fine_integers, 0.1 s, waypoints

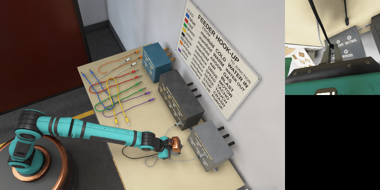R 797 -644 109, 58 -50 -64, 66 76 0, 12. Camera 374 -826 1352, 34 40 -85, 79 -62 3
79671,-64370,10880,8036,21549,-3750,1215

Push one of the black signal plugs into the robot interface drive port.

79572,-65614,14977,6527,21943,-3030,40
